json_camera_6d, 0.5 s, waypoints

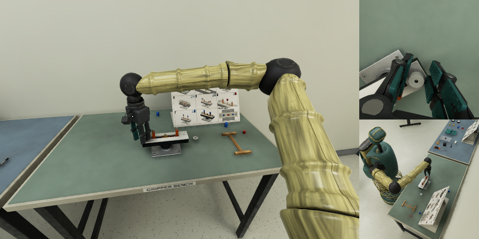R -166 75 629, 0 85 52, -80 -31 52, 33. Head -14 32. Camera 487, 0 -85 -53
{"arm": {"position": [-0.166, 0.075, 0.629], "rotation": [-0.603, 0.419, -0.679, -0.798, -0.313, 0.516], "gripper": 0.033}, "head": [-0.247, 0.556]}

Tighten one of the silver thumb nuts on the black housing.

{"arm": {"position": [-0.162, 0.076, 0.627], "rotation": [-0.387, 0.485, -0.785, -0.922, -0.199, 0.332], "gripper": 0.033}, "head": [-0.246, 0.556]}
